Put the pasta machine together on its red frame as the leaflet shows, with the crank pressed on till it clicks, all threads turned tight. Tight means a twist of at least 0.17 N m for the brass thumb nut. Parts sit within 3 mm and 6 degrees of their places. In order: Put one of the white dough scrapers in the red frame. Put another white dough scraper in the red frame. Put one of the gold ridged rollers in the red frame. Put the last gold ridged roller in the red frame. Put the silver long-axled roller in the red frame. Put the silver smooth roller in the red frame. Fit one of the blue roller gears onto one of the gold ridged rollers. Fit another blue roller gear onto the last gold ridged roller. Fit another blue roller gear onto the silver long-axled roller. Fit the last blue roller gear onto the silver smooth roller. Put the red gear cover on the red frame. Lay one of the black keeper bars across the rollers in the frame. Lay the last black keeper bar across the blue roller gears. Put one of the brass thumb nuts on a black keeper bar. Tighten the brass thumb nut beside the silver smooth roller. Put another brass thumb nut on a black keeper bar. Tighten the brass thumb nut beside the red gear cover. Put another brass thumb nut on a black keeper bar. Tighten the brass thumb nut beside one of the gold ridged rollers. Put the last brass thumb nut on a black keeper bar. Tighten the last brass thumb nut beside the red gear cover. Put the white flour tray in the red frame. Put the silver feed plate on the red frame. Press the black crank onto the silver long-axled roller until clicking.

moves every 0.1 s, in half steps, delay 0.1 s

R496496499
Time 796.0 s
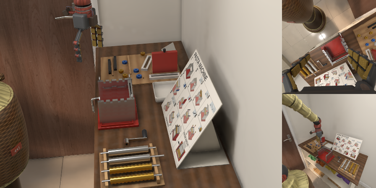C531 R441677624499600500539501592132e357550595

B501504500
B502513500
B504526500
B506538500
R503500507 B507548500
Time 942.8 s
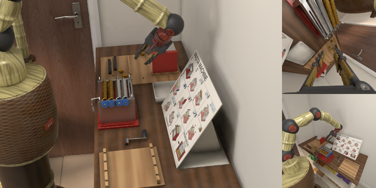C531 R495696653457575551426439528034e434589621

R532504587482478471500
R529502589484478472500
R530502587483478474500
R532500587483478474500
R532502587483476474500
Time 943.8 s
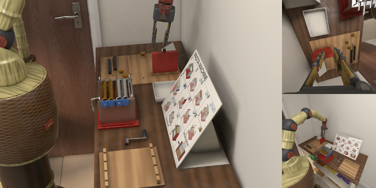C531 R513700699486599510401486501034e431590655

R521514560490484481500
R512518536493490486500
R503516513
R498508500
hold
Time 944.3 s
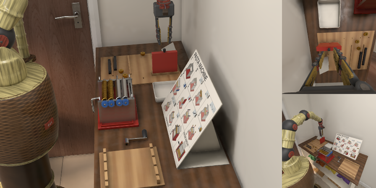C531 R518704713499600500401499490034e431595665

hold
hold
hold
hold
hold
R495496495
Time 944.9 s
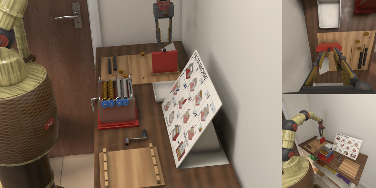C531 R518705712499600500401499490034e431596665

hold
hold
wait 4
R498514500
R498534500498500500500
R498546500
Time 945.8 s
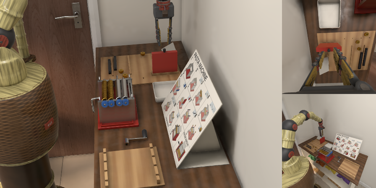C531 R518706712500600500401500490034e431596665

R500536500
R498522500
R497510497
R496500499
hold
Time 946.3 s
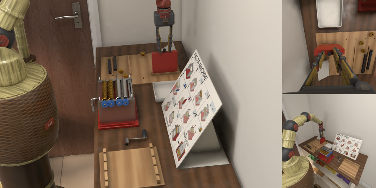C531 R518715712499600499401499490034e433600667

hold
hold
R497496497500500500474
hold
hold
hold
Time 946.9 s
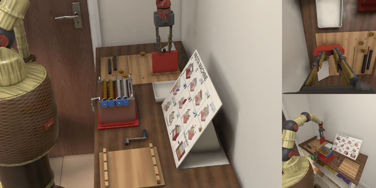C531 R518715712499600499401499490034e433600667

hold
hold
R498496500
hold
hold
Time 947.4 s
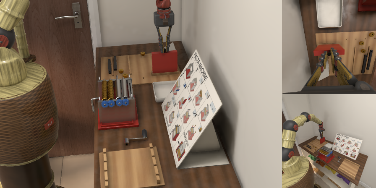C531 R518715712499600499401499490012e433600667

R496496499500500500495
R496482499
R496456499
R496424499
R497400497
R492390490
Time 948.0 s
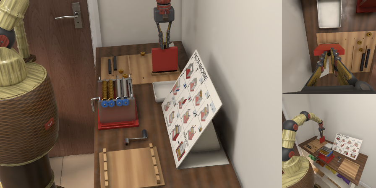C531 R518708712499600499401499490012e431597666

R486390478
R475406455
R460428430
R451452409
R447466400
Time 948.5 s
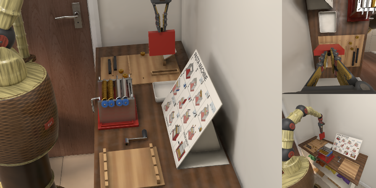C531 R515685706500600500401500490012e423582659

R445478399e458464452
R447484400e460470452
R447486400e459472454
R447484398e459470456
R445484397e459472456
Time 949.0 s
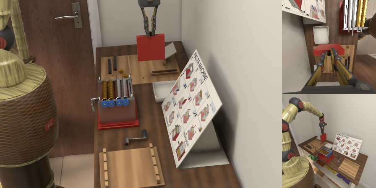C531 R501679678500600500401500490011e408569644

R445484397e456474457
R445486397e457478462
R445486397e457480464
R445486397e456482466
R447486398e458484468
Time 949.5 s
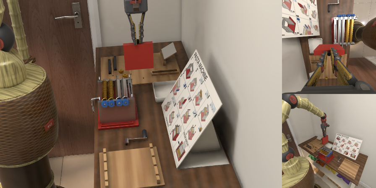C531 R488675652500600500401500490011e393561633

R447486398
R445484397
R445486397
R446488396
R447496398
